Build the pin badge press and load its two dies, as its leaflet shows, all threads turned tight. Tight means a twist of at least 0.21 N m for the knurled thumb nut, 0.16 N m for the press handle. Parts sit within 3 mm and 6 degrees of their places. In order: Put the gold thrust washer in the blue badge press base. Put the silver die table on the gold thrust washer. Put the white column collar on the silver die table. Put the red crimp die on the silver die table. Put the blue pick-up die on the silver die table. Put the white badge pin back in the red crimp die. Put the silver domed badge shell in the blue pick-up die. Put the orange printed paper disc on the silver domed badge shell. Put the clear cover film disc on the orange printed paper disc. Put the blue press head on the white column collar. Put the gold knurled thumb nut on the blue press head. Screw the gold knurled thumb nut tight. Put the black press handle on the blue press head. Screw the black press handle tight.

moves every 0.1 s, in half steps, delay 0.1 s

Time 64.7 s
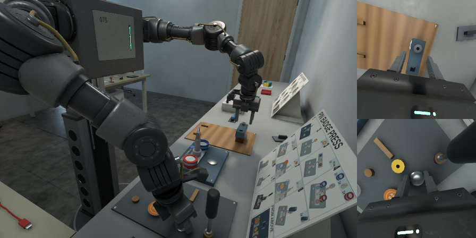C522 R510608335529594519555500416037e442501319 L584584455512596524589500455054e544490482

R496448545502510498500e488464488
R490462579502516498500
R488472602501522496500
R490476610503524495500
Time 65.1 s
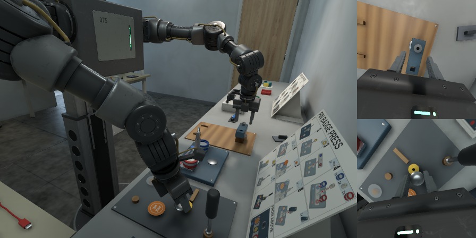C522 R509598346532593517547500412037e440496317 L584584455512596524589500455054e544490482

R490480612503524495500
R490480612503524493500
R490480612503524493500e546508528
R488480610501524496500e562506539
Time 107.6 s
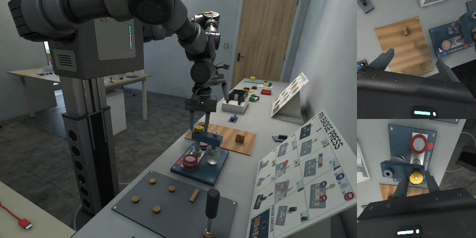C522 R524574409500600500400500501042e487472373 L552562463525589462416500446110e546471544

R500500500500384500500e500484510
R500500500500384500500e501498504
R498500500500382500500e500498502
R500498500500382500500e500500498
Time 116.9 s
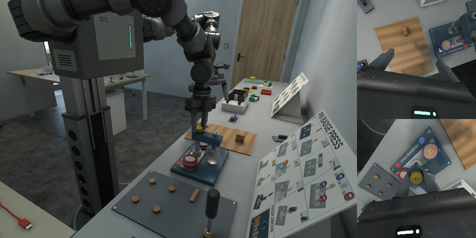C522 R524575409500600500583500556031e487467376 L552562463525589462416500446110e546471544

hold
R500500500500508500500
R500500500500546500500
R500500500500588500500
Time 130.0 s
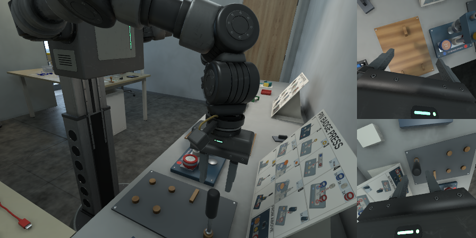C522 R524567326500600500411500546045e467476338 L552562463525589462416500446110e546471544

R500536500
R498548500
R500546500
R500546500
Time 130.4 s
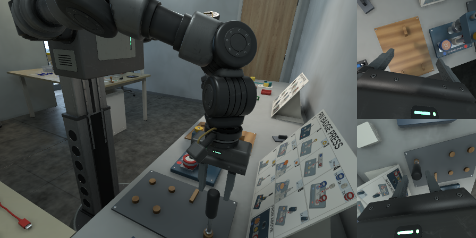C522 R524574326499600500411500546045e468480338 L552562463525589462416500446110e546471544

R500546500
R498546500
R500540500
R500526500
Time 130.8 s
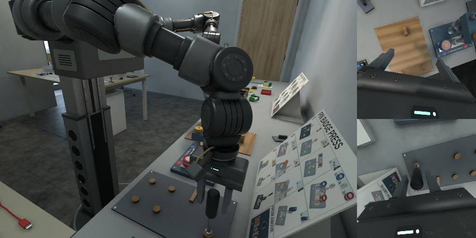C522 R524583326500600500411500546045e469487339 L552562463525589462416500446110e546471544

R500510500500500498500
hold
R498498500500500500472
hold
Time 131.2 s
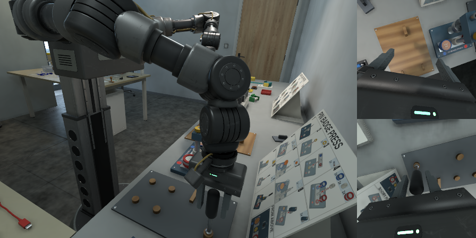C522 R524586326500600500411500546045e469489339 L552562463525589462416500446110e546471544

hold
hold
hold
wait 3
R500472500
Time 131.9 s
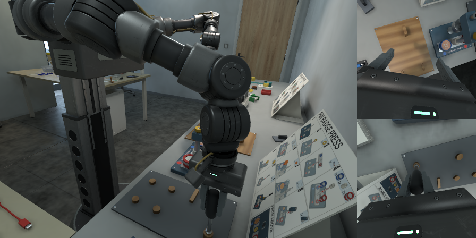C522 R524585326500600500411500545027e469489340 L552562463525589462416500446110e546471544

R501444504500498500500
R505426517500490498500
R507432539500482500500
R511444557500472500500e504448509
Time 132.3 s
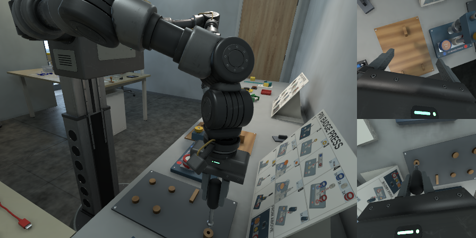C522 R525577328500600500410500543027e468483338 L552562463525589462416500446110e546471544

R515460570500464502500e514456522
R516468576500462502500
R516470578500462500500
R514470577502462500500
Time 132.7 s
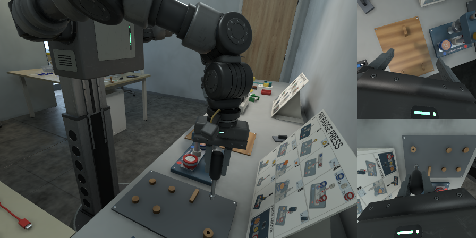C522 R527567341500600500402500522027e470474341 L552562463525589462416500446110e546471544

R514470577502462500500
R516470576500462500500
R518468578500462500500
R516470578500462500500
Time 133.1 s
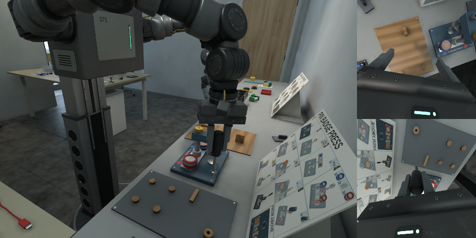C522 R530561356500600500400500494027e473468347 L552562463525589462416500446110e546471544

R516468576500462500500
R514470577500462500500e524470551
R516468576500462502500e520468553
R516470576500462502500e520474555
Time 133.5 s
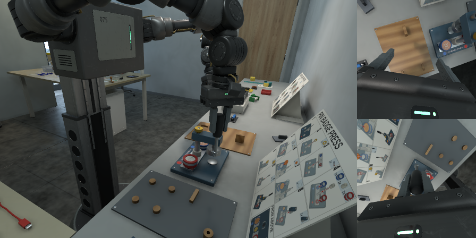C522 R534555372500600500405500468027e478463356 L552562463525589462416500446110e546471544

R516470578502462500500e518476554
R516470576502462500500
R514470575500462500500
R513476573500464500500
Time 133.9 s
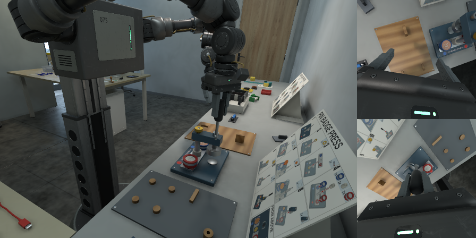C522 R537549388500600500417500444027e481458368 L552562463525589462416500446110e546471544

R514486565500468500500
R510506545500478500500
R504524522500482500500
R501522504502450500500
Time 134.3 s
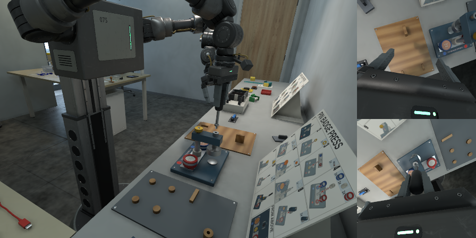C522 R539547401499600500432499427027e484456378 L552562463525589462416500446110e546471544

R500508498502410500500
R500498498500388498500e497486505
R498498500500384498500e498492500
R498498502500384500500e500500498
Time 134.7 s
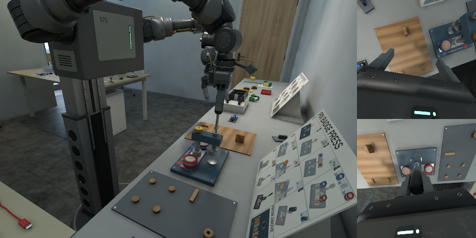C522 R540550401500600500479500402027e485455380 L552562463525589462416500446110e546471544

R500500500500382500500e502502502
R500500498500382500500e502504498
R500500498500384500500e500500500
R498498500500384500500e500498502
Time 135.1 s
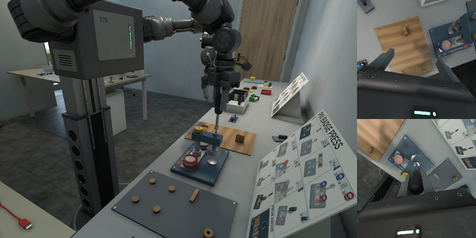C522 R540550402500600500558500418027e485455380 L552562463525589462416500446110e546471544

R498498500500382500500e500498502
R500498500500380500500e502502502
R500500500500382502500
R500500500500384502500
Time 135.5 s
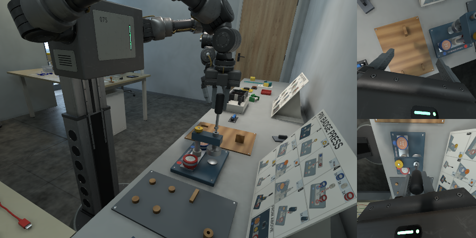C522 R539550402500600500599500488027e485455380 L552562463525589462416500446110e546471544

R500498500500390500500
R498498500500430500500
R498498500500470500500
hold
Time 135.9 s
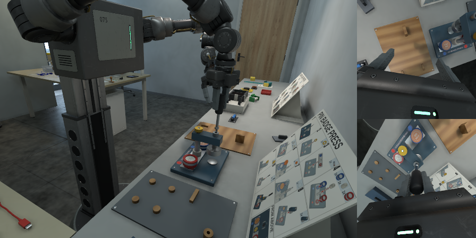C522 R540550402500600500583500555027e484451383 L552562463525589462416500446110e546471544

hold
hold
R498500500
R498502500502500498500
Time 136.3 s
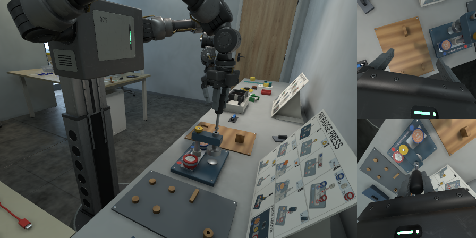C522 R540550402500600500582501557027e484451383 L552562463525589462416500446110e546471544

R498504500
R498506500
R500506500
R500506500
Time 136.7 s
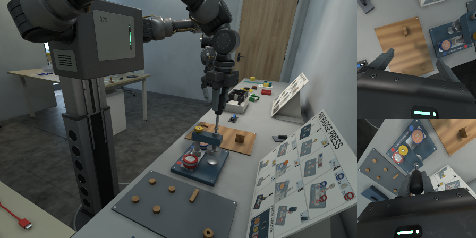C522 R539551402501600500582499557027e484452382 L552562463525589462416500446110e546471544

R500504500
hold
hold
hold
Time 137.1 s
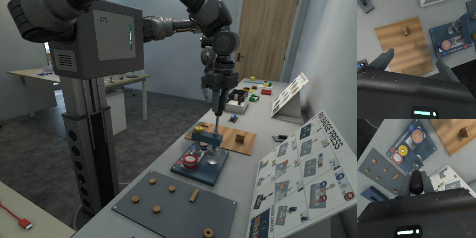C522 R539552402501600500582499557027e484452382 L552562463525589462416500446110e546471544

R500504500
R500508500500508500500
R500506500500546500500
R500502500500588500500
R500502500500612500500
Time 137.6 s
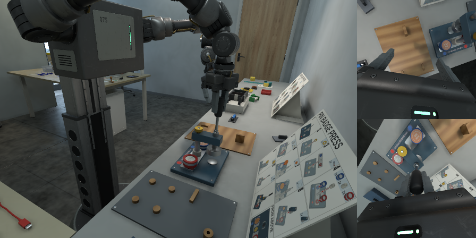C522 R539552402500600500588500547027e485454381 L552562463525589462416500446110e546471544

R500502500500620500500
R500502498500620500500
R500502498500618500500
R500502498500618500500
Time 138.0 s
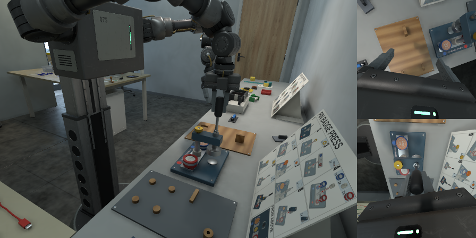C522 R539552402500600500595500469027e485459378 L552562463525589462416500446110e546471544

R500502498502618500500
R500502498502618500500
R500502498500618500500e501514494
R500502498502620500500e502506498
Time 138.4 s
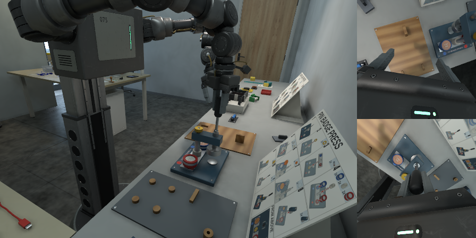C522 R540552402500600500541500409027e486465375 L552562463525589462416500446110e546471544

R500502498502618500500e500500498
R498502498500618500500e500498500
R498502498500618500500e499502496
R498502498502618500500e499502494
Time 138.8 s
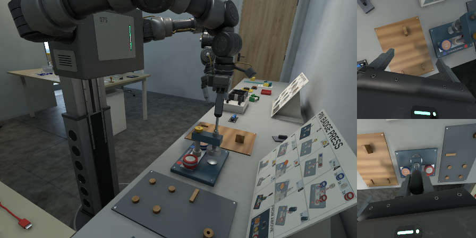C522 R540553401500600500459500409027e486465376 L552562463525589462416500446110e546471544

R498502500500618500500e497500496
R498502500500618500500e500500500
R498502500500618500500e500502498
R498502500500618500500e500502498
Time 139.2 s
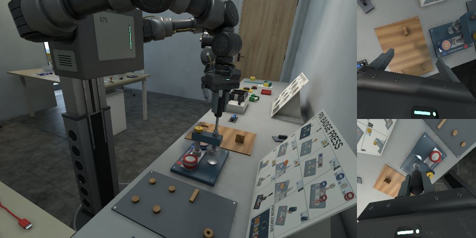C522 R539553401500600500405500469027e486465375 L552562463525589462416500446110e546471544

R498502500500620500500e500502498
R498502500500620500500e499502496
R498502500500618498500e500498498
R500502500500616500500e500504498
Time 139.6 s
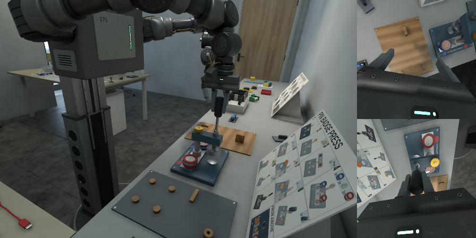C522 R539553401500600500413500550027e486465375 L552562463525589462416500446110e546471544

R500502500500618500500e500502500
R500502500500618498500e500498500
R500504500500610500512
R500504500500572500500
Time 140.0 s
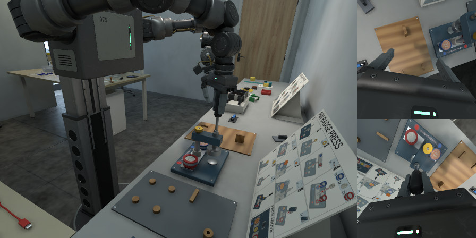C522 R539553401500600500479500598027e486465375 L552562463525589462416500446110e546471544

R500502500
hold
R500498500500500498500
hold
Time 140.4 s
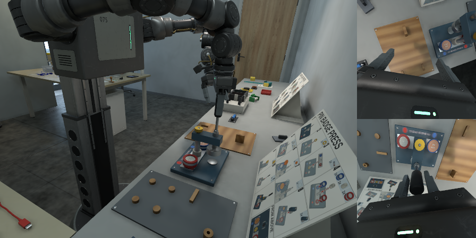C522 R539553401500600500510500599039e487467375 L552562463525589462416500446110e546471544

R500500500500500500500
hold
hold
hold
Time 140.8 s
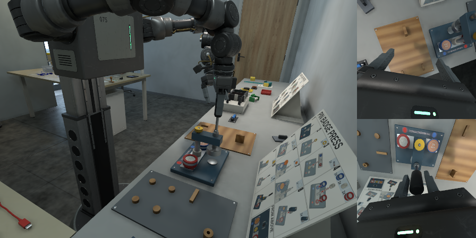C522 R539553402500600500510500599039e486467374 L552562463525589462416500446110e546471544

R498498500500456500500e497482505
R500498500500412500500
R500496500500390500500
R500498500500388500500
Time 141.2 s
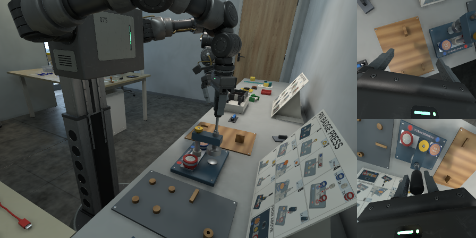C522 R539553401500600500481500598039e486464375 L552562463525589462416500446110e546471544

R500498500500386500500e496470513
R498500500500388500500
R498500500500388498500
R498500500500388498500e497488505
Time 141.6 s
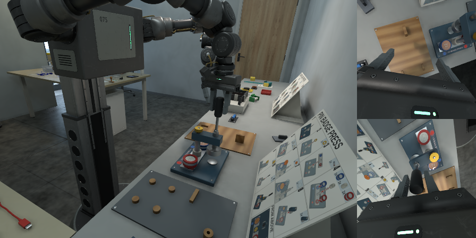C522 R539553402500600500417500555039e486459378 L552562463525589462416500446110e546471544

R500498498500388500500e498496502
R500500498500388500500e500500500
R502500500500388500500e500500500
R500500500500388500500e500500500
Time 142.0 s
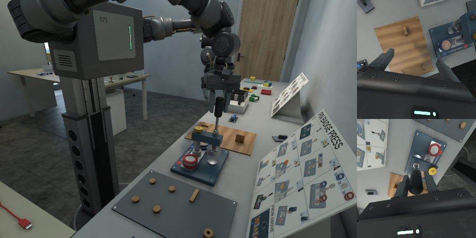C522 R539553402500600500402500480039e485457379 L552562463525589462416500446110e546471544

R500500500500388500500e500502500
R500500500500388498500e500500500
R500500500500388498500e500498500
R500498500500388500500e500498502
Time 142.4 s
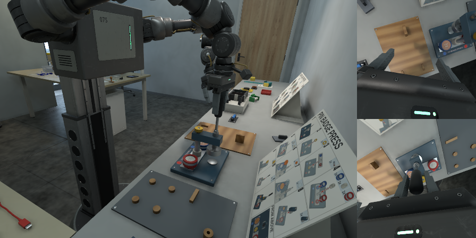C522 R539553402500600500446500416039e485458379 L552562463525589462416500446110e546471544

R500498500500386500500e500500500
R500500500500386500500e500502500
R500500500500388498500e500498500
R500500500500388498500e500498500
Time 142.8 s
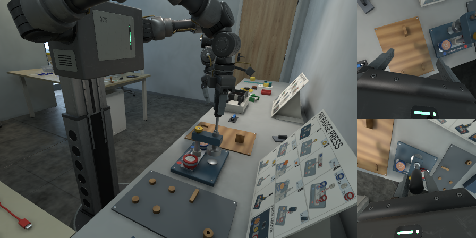C522 R539553402500600500522500403039e485457379 L552562463525589462416500446110e546471544

R498500500500388500500e500500498
R498500498500388500500e502502502
R500500500500388500500e500500500
R500500500500388500500e500500500
